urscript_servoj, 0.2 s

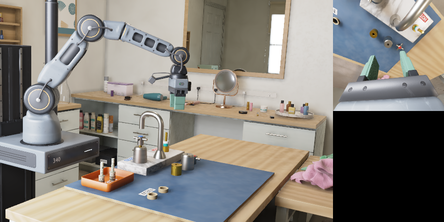R joints -34 27 83 0 70 -9, 479 281 259, 0 0 -100, -68 74 0, 54. Torso joints 524. Base. Camera 1169 -1075 470, -47 87 -15, 87 48 5
servoj([-0.5905, 0.4767, 1.4476, -0.0013, 1.2156, -0.1501])
rq_move(109)
set_torso([0.524])
set_base([0.000, 0.000, 0.0000])

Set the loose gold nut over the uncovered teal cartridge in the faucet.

servoj([-0.5339, 0.5293, 1.5028, -0.0004, 1.1073, -0.2304])
set_base([0.000, 0.000, 0.0001])
